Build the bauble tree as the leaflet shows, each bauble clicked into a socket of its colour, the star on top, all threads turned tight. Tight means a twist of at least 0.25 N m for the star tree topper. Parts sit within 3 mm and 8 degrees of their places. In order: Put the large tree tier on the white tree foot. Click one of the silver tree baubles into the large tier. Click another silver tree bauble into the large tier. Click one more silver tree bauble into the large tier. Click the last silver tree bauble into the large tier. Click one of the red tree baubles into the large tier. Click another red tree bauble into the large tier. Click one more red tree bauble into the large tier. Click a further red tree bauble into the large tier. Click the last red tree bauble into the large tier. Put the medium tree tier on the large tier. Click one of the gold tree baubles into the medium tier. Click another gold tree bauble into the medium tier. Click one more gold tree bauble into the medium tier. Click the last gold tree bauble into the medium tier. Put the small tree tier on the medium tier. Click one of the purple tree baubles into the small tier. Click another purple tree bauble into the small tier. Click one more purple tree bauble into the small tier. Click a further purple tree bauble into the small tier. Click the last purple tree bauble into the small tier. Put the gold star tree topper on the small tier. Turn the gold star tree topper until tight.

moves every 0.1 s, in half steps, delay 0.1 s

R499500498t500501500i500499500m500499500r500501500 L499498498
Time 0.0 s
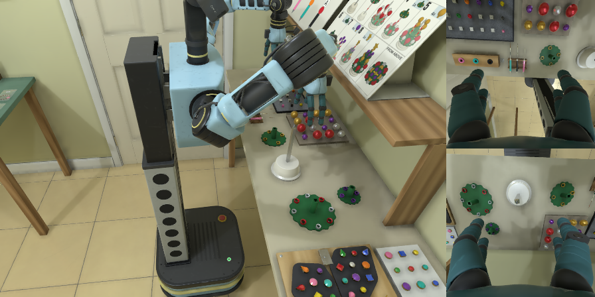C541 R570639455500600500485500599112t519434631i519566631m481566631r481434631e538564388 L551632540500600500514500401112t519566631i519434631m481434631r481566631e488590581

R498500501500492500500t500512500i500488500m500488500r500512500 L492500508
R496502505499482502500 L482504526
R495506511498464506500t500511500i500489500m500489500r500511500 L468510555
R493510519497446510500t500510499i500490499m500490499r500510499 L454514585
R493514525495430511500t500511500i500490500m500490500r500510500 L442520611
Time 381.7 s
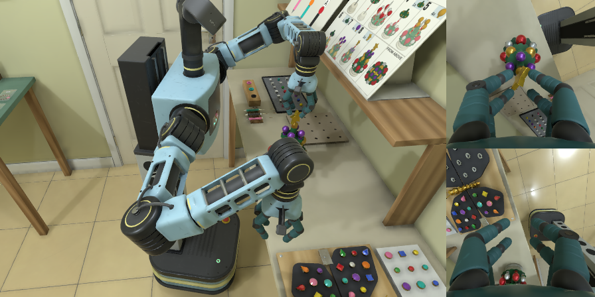C541 R531651348500600500401500517032t519476631i519524631m481523631r481476631e463629335 L560636452499600500405499532022t519519631i519481631m481481631r481519631e550595526

L499498502499354497500e481470502
L499500502501354498500
L497500503500352500500
L497498503500352500500e477466498
L497498503498354499500
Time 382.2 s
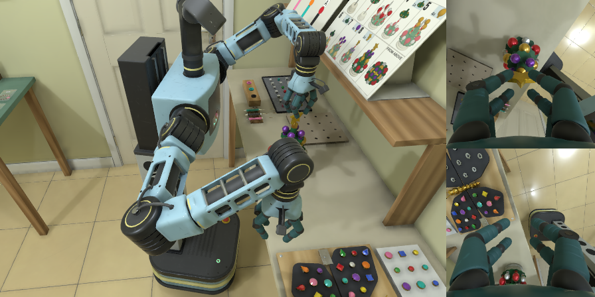C541 R531651348500600500401500517032t519476631i519524631m481523631r481476631e463629335 L560636452500600500423500436022t519519631i519481631m481481631r481519631e547589527

L498498504500354500500
L499498502500354500500e474464495
L499498502500356500500
L497498501500366500500
L497500503501384498500
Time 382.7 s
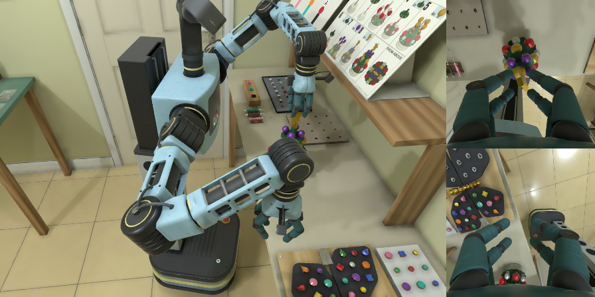C541 R531651348500600500401500517032t519476631i519524631m481523631r481476631e463628335 L560636452500600500504500400022t519519631i519481631m481481631r481519631e542582526

L498510504500422500500
L498520504
L498526504500484500500
L499524502
hold
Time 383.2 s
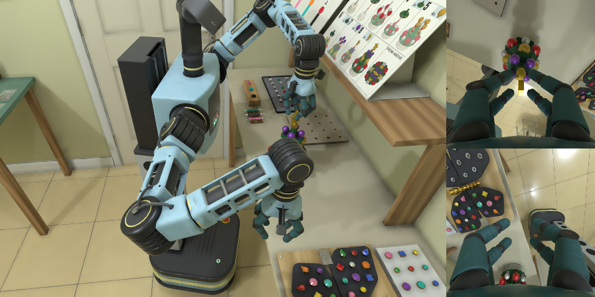C541 R531651348500600500401500517032t519476631i519524631m481523631r481476631e463628335 L560639452500600500555500416022t519519631i519481631m481481631r481519631e539579526

hold
L497502503
hold
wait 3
Lt500494499i500504500m500505500r500496500
hold
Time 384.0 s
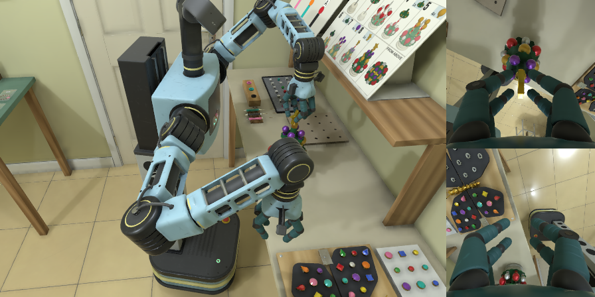C541 R531651348500600500401500517032t519476631i519524631m481523631r481476631e463628335 L560641452500600500555500417022t519519631i519481631m481481631r481519631e540580526

Lt500495500i500504500m500505500
Lt500496500i500504500m500505500r500496500
Lt500496500i500504500m500505500r500496500
Lt500495500i500504500m500505500
Lt500501500i500504500m500501500r500496500
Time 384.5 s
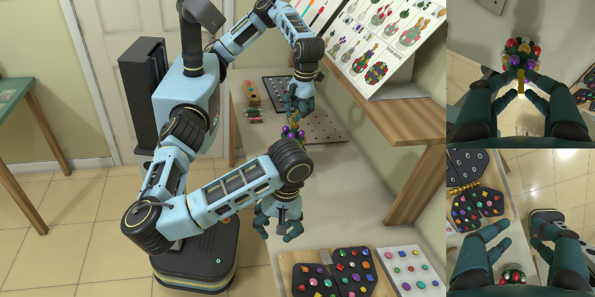C541 R531651348500600500401500517032t519476631i519524631m481523631r481476631e463628335 L560641452500600500555500416011t519513631i519486631m481487631r481515631e540580526

Li500504501r500496501
Lt500498499i500501500m500503499r500499500
Lt500486495i500516492m500518492r500484493
Lt500476488i500530480m500532480r500470481
Lt500472483i500538471m500540470r500462471
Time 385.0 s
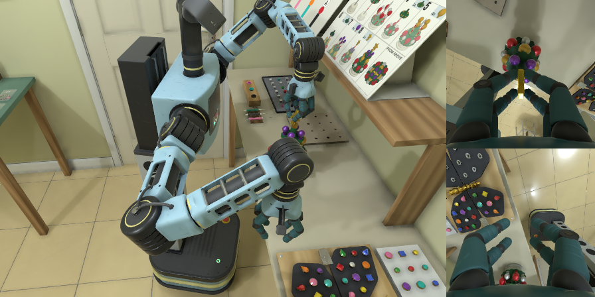C541 R531651348500600500401500517032t519476631i519524631m481523631r481476631e463628335 L560641452500600500555500417006t519511631i519489631m481489631r481512631e540580526

L499502502500504500500r500463472
L497508501500508500500
L497512501498508499500r500464473
L497514501m500538471
L497516501500514500500e501504498
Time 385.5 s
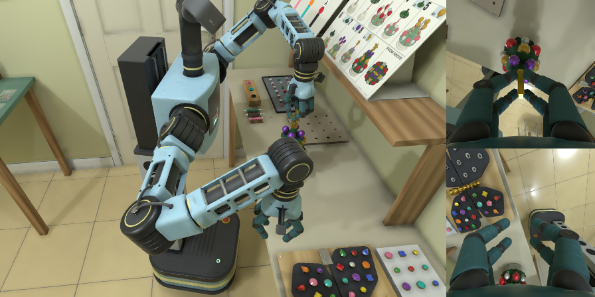C541 R530651348500600500401500517032t519476631i519524631m481523631r481476631e463628335 L560641452500600500552500415003t519509630i519490630m481491631r481510630e540580526

L499516502500534500500e505508498
L499516502502566501500
L499516502500600500500
L499516502500626500500
L498516504500640500500e528538506
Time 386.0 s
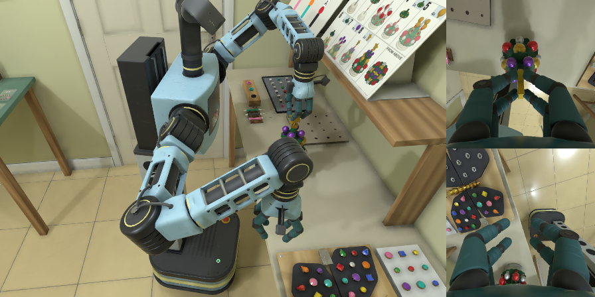C541 R530651348500600500401500517032t519476631i519524631m481523631r481476631e463628335 L560641452500600500517500401003t519509630i519490630m481491630r481510630e541582526

L497516503500646500500e526538505
L497516503502646501500e525536503
L497514503502648501500e525538503
L498514504502648501500e524538500
L498514504500644500500e523538502
